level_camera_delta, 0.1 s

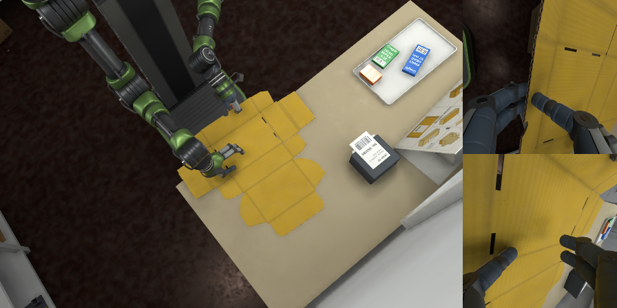R -194 1469 463, 60 71 37, 39 -66 64, 55, tips 0 -38 146, 12 34 146, -12 34 147. L -187 1457 642, 25 92 -30, 56 -39 -73, 0, tips 0 -2 140, 12 -16 145, -12 -17 145. Base. Camera 2334, -13 94 31, 99 14 0

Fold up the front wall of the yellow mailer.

R498511503503500501522t500478500i500500500m500500500 L511495479528501522500t500492496i500514494m500514494 B500500500
